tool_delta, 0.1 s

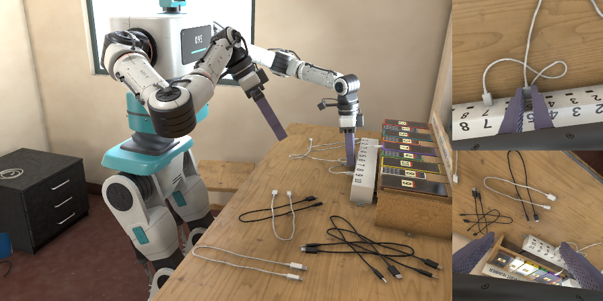R 135 332 988, 52 85 -6, -2 9 100, 128. L 421 524 1215, 15 99 -5, 36 0 93, 15. Base. Camera 557, 0 37 93, 100 0 0

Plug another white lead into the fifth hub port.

R500500502500500500500 L486500502500496500485 B500500500
